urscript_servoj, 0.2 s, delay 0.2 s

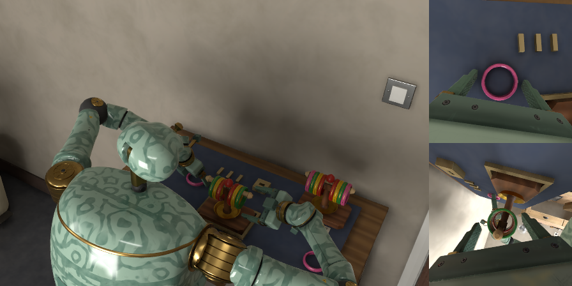R joints 54 69 -56 119 -64 43 75, 457 -151 974, 21 91 -36, -87 1 -50, 88. L joints 108 32 -115 106 -133 65 51, 560 118 881, 42 -11 -90, -26 -97 0, 96. Torso joints 272. Base. Camera -607 -587 2085, 70 38 -61, 50 -86 3
servoj([0.9396, 1.2030, -0.9693, 2.0717, -1.1199, 0.7438, 1.3146]) # right
rq_move(51) # right
servoj([1.8896, 0.5642, -2.0148, 1.8436, -2.3146, 1.1416, 0.8927]) # left
rq_move(33) # left
set_torso([0.272])
set_base([0.000, 0.000, 0.0000])

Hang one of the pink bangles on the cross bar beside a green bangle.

servoj([1.8894, 0.5650, -2.0149, 1.8443, -2.3147, 1.1419, 0.8926]) # left
rq_move(91) # left
set_base([0.000, 0.000, -0.0002])
